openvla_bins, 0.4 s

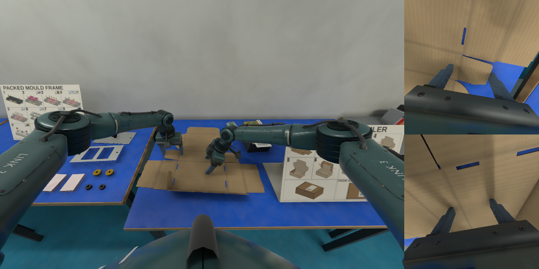R 28 143 649, -39 70 60, -2 64 -77, 79. L -150 93 692, 4 77 64, -100 0 6, 82. Base. Head 0 40. Camera 545, 0 -77 -64

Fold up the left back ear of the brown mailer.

128 128 128 128 128 128 185 154 106 108 128 128 128 185 128 128 128 128 128
